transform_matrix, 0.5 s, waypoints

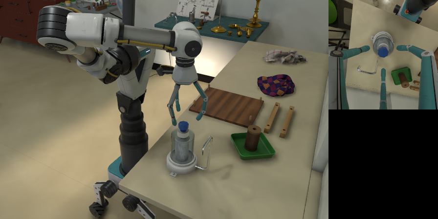R 425 -207 233, 2 1 -100, 13 99 2, 87, tips 0 -50 199, 44 25 199, -42 25 199. Camera 825 -939 806, -46 70 -55, 83 55 0
matrix: -0.991 0.132 0.018 0.425 0.133 0.991 0.015 -0.207 -0.016 0.017 -1.000 0.233; gripper: 0.087; thumb: 0.000 -0.050 0.199; index: 0.044 0.025 0.199; middle: -0.042 0.025 0.199

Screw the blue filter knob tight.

matrix: -0.971 0.024 0.238 0.417 0.082 0.968 0.237 -0.207 -0.225 0.250 -0.942 0.273; gripper: 0.090; thumb: 0.000 -0.051 0.199; index: 0.045 0.026 0.199; middle: -0.044 0.026 0.199
